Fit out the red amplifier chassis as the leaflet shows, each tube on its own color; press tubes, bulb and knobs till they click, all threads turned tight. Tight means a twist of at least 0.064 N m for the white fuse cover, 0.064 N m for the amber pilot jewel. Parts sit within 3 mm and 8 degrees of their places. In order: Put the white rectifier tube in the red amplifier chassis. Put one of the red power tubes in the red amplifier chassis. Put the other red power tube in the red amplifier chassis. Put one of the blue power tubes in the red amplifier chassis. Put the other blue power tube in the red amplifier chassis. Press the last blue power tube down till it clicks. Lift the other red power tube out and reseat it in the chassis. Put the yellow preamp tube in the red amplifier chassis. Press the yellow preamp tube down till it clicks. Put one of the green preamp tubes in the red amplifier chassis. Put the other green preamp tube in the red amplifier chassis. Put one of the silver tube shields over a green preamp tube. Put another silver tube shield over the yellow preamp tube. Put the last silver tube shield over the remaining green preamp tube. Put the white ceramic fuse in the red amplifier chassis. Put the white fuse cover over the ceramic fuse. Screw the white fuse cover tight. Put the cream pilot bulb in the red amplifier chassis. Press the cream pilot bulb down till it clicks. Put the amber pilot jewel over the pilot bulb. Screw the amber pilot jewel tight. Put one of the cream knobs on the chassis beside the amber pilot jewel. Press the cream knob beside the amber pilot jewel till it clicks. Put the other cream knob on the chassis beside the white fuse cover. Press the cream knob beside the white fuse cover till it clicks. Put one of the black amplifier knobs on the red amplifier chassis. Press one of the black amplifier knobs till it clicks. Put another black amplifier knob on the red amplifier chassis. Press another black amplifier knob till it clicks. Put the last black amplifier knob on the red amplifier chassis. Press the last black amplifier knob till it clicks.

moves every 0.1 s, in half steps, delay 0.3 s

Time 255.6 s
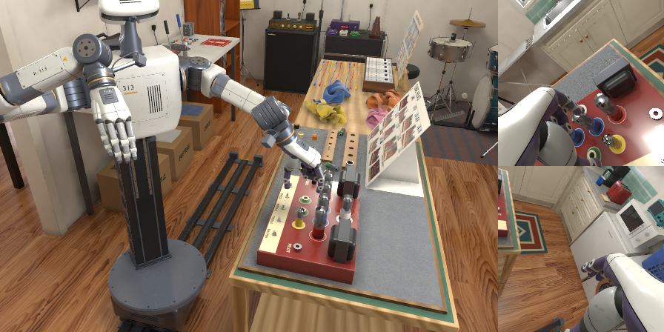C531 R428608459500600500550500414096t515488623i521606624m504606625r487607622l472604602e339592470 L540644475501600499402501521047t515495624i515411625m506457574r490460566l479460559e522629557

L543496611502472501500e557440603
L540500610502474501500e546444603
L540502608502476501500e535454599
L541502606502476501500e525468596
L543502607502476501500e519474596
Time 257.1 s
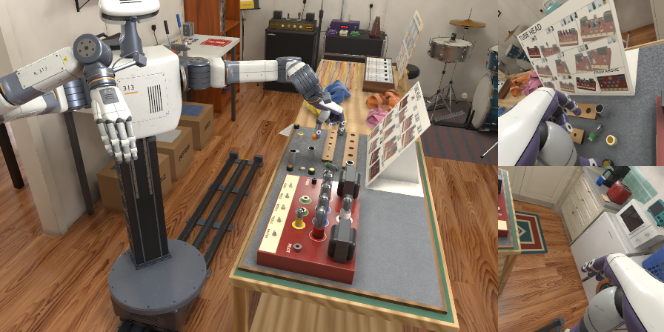C531 R428608459500600500550500414096t515488623i521606624m504606625r487607622l472604602e339592470 L570643554501600500410501457047t515495624i515411625m506457574r490460566l479460559e539611622

L540516603500476500500
L541518606500476500500
L541520606500478500500
L539520605501478498500
L540524603501476498500
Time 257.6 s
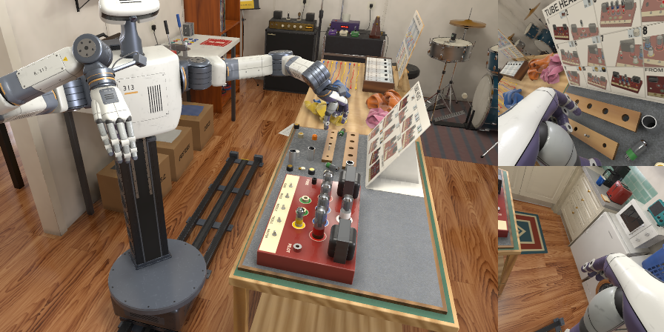C531 R428608459500600500550500414096t515488623i521606624m504606625r487607622l472604602e339592470 L581647581501600501420502440047t515495624i515411625m506457574r490460566l479460559e533611642

L540528603503476499500
L540532601502478501500
L538534601500478500500e478500532
L538540601501476498500e480502527
L537544598501476498500e484502520
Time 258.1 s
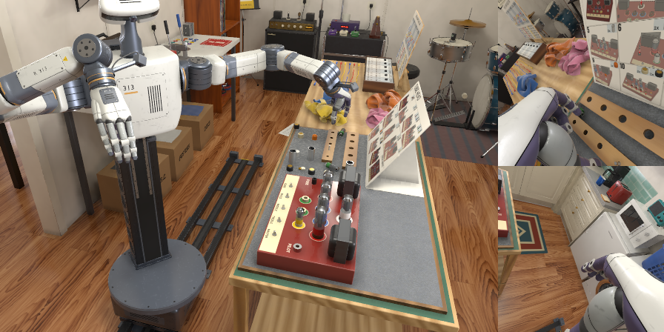C531 R428608460500600500550500414096t515488623i521606624m504606625r487607622l472604602e339592470 L592654610501600502435502424047t515495624i515411625m506457574r490460566l479460559e525609656

L537552594501474498500
L533560586501476498500
L527566573501478498500
L520566556501480498500
L513560536500484500500
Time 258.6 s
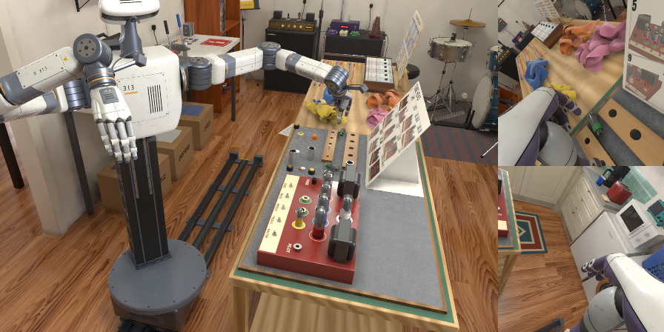C531 R428608460500600500550500414096t515488623i521606624m504606625r487607622l472604602e339592470 L601666634501600502453503412047t515495624i515411625m506457574r490460566l479460559e522609660

L508546520500490500500
L504524506
L501508503501498498500
hold
hold
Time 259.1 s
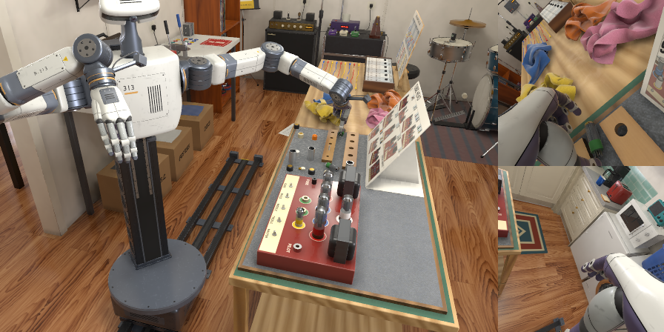C531 R428608460500600500550500414096t515488623i521606624m504606625r487607622l472604602e339592470 L605679643501600502463503407047t515495624i515411625m506457574r490460566l479460559e524610658

L500510500501510503500
L499522497501518503500
L498528499499514502500
L500526500
L500518500
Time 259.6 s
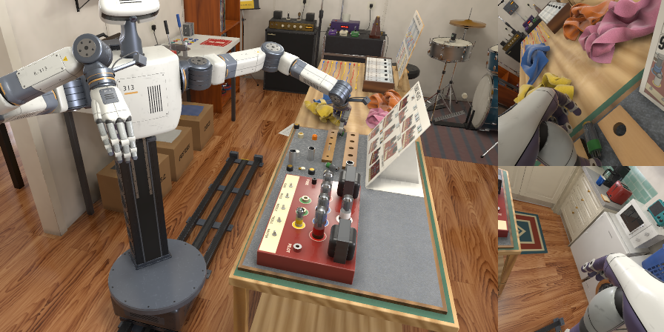C531 R428608460500600500550500414096t515488623i521606624m504606625r487607622l472604602e339592470 L605680643501600503460503409047t515495624i515411625m506457574r490460566l479460559e524610658

hold
hold
hold
Lt500495500i500505500
hold
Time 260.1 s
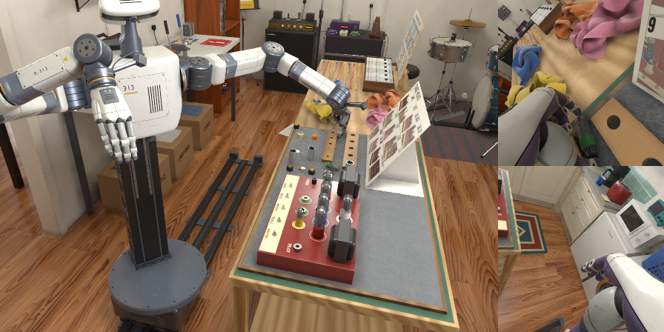C531 R428608460500600500550500414096t515488623i521606624m504606625r487607622l472604602e339592470 L605685643501600502456502410047t515495624i515411625m506457574r490460566l479460559e524610658

Lt500495500i500505500
Lt500496500i500505500
Lt500496500i500505500
Lt500496500i500505500
Lt500498500i500503500
Lt501493500i501507500m500500498r500500498l500500499
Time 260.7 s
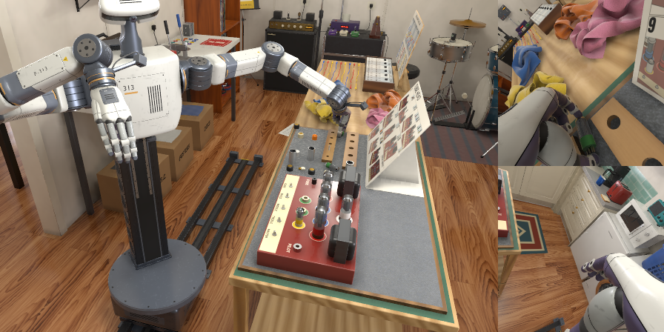C531 R428608460500600500550500414096t515488623i521606624m504606625r487607622l472604602e339592470 L605685643501600502456502410037t515489624i515418625m506457574r490460566l479460559e524610658

Lt501488499i501511499m500500497r500500497l500500497
Lm500500497
Lt501487499i501512499m500500497r500500497l501500498
Lm500500497r500500497l501499498
Lm500500497r500500497l500499498
Lt500488499m500500497r500500497l500500498
Lm500500497l500500498
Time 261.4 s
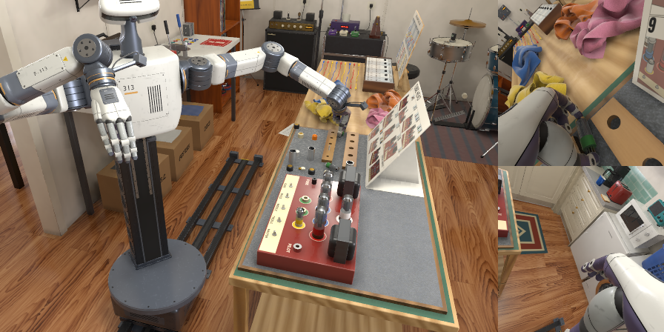C531 R428608460500600500550500414096t515488623i521606624m504606625r487607622l472604602e339592470 L605685643501600502456502410035t515488624i515420626m506456571r490460562l479460556e524610658

Lm500500497r500499497l500499498
L500488500
L499466497500502500500t501488499m500499498l500499498
L497446480500508500500m500499498r499499499
L490436452500516500500
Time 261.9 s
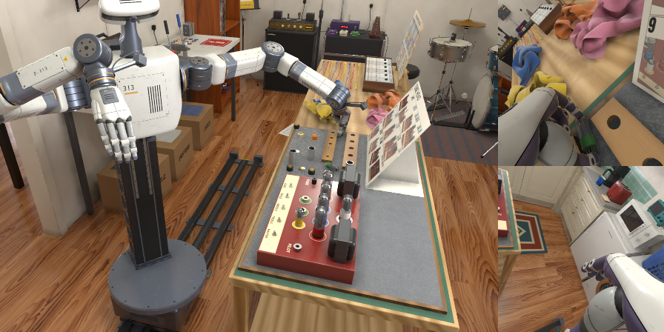C531 R428608460500600500550500414096t515488623i521606624m504606625r487607622l472604602e339592470 L605685643501600502456502410035t515488624i515420626m506456566r491460558l479459553e524610658

L485440423499524502500
L482452407499526502500r500498499
L481466398499526502500
L479474393500526500500
L478480390500526500500
